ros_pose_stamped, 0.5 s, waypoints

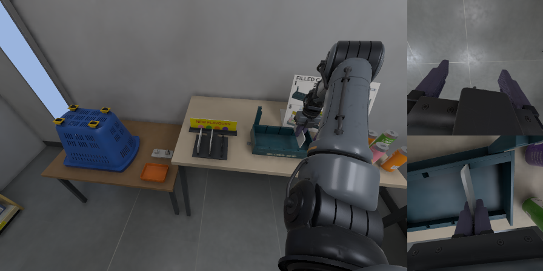R -44 -830 906, 0 0 -100, -98 -22 0, 8. L 584 153 746, 0 0 -100, 0 -100 0, 94. Base. Head -70 45. Camera 187 -76 1523, 24 -67 -71, -94 -34 0
right_pose: {position: {x: -0.0445, y: -0.8302, z: 0.9060}, orientation: {x: 0.781, y: -0.624, z: 0.002, w: 0.002}}
right_gripper: {position: 0.0079}
left_pose: {position: {x: 0.5842, y: 0.1534, z: 0.7461}, orientation: {x: -1.000, y: 0.000, z: 0.000, w: 0.000}}
left_gripper: {position: 0.0940}
base: {forward: 0.0000, left: 0.0000, turn_left: 0.000}
head: {pan: -1.227, tilt: 0.784}

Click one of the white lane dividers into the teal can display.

right_pose: {position: {x: -0.0432, y: -0.8312, z: 0.8644}, orientation: {x: 0.781, y: -0.624, z: -0.001, w: 0.000}}
right_gripper: {position: 0.0000}
left_pose: {position: {x: 0.5843, y: 0.1529, z: 0.7459}, orientation: {x: -1.000, y: 0.000, z: 0.000, w: 0.000}}
